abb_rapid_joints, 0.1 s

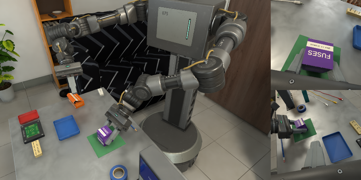R joints 74 37 -64 80 -58 4 -114, 684 -158 163, 36 67 -65, 88 -47 0, 0. L joints 80 11 -107 80 -34 -46 -49, 704 33 22, 75 -14 -65, -19 -98 0, 46. Torso joints 693. Base. Camera 1022 450 624, -64 -51 -58, -63 78 0
T_ROB_R: MoveAbsJ [74.0,36.9,-63.9,80.4,-57.9,4.3,-113.9], vmax, fine, tool0;
T_ROB_R: g_MoveTo 0.0;
T_ROB_L: MoveAbsJ [79.9,11.0,-106.9,79.6,-34.4,-45.8,-48.9], vmax, fine, tool0;
T_ROB_L: g_MoveTo 45.8;
Set_torso [692.7];
Set_base [0.0,0.0,0.0];

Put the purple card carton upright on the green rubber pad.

T_ROB_R: MoveAbsJ [74.1,36.9,-63.9,80.4,-57.9,4.3,-113.9], vmax, fine, tool0;
T_ROB_L: MoveAbsJ [79.8,11.1,-107.0,79.7,-34.2,-45.8,-48.9], vmax, fine, tool0;
T_ROB_L: g_MoveTo 71.8;
Set_base [0.2,0.0,0.0];
